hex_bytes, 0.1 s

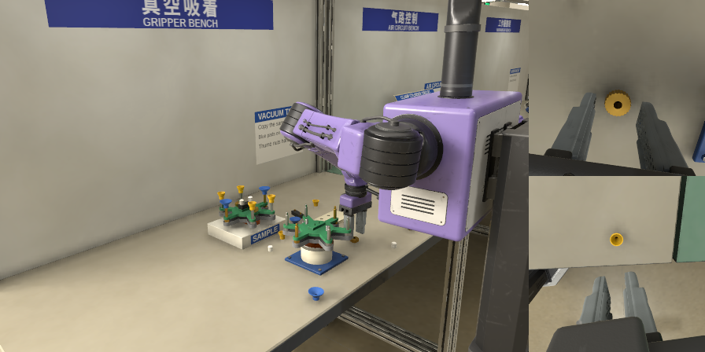R 646 388 1475, 0 100 0, 60 0 80, 18. L 263 549 1218, 0 100 0, -78 0 -63, 42. Base. Camera 585, -1 29 96, 100 3 0

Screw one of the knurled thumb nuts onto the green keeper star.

800800800800800800CFF7FD8028268008008008CE800800800
